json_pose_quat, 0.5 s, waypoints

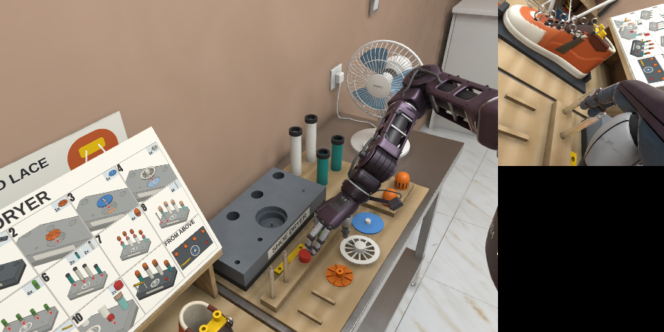R 392 -112 145, 16 4 -99, 64 76 13, 81, tips 13 -11 103, 20 89 104, 5 90 105, -8 34 56, -18 33 50. Base. Camera 322 514 794, 30 -77 -57, -95 -31 -8
{"arm": {"position": [0.392, -0.112, 0.145], "rotation": [0.067, 0.346, 0.935, 0.046], "gripper": 0.081, "thumb": [0.013, -0.011, 0.103], "index": [0.020, 0.089, 0.104], "middle": [0.005, 0.090, 0.105], "ring": [-0.008, 0.034, 0.056], "little": [-0.018, 0.033, 0.050]}, "base": [0.000, 0.000, 0.000]}

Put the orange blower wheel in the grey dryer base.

{"arm": {"position": [0.363, -0.133, 0.122], "rotation": [-0.001, 0.411, 0.912, 0.002], "thumb": [0.013, -0.010, 0.103], "index": [0.019, 0.089, 0.104]}}
